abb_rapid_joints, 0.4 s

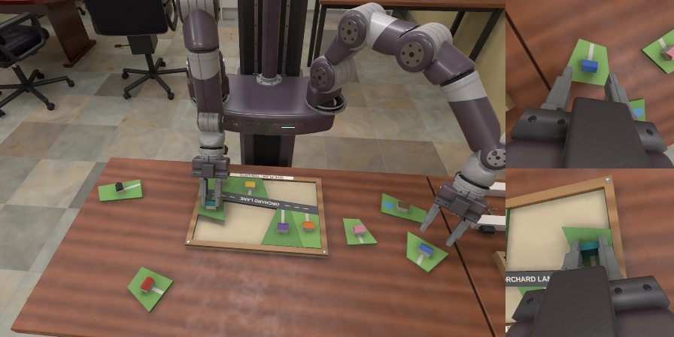R joints -13 -1 54 118 18 -24 -5, 396 -137 56, 54 0 -84, -1 -100 0, 28. L joints 43 22 54 54 33 50 -100, 466 443 74, 34 -25 -91, -58 -82 1, 52. Torso joints 614. Base. Camera 897 24 725, -69 -6 -73, -8 100 -1
T_ROB_R: MoveAbsJ [-13.4,-1.2,53.6,118.4,18.4,-23.8,-5.2], vmax, fine, tool0;
T_ROB_R: g_MoveTo 28.0;
T_ROB_L: MoveAbsJ [43.3,22.5,54.2,53.9,33.3,49.6,-100.2], vmax, fine, tool0;
T_ROB_L: g_MoveTo 51.8;
Set_torso [614.1];
Set_base [0.0,0.0,0.0];

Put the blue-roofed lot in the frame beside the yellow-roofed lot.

T_ROB_R: MoveAbsJ [-13.6,-0.9,53.7,118.2,18.5,-24.1,-5.1], vmax, fine, tool0;
T_ROB_R: g_MoveTo 0.0;
T_ROB_L: MoveAbsJ [42.5,23.1,54.9,53.8,33.6,47.6,-99.9], vmax, fine, tool0;
Set_base [-0.1,0.1,0.0];
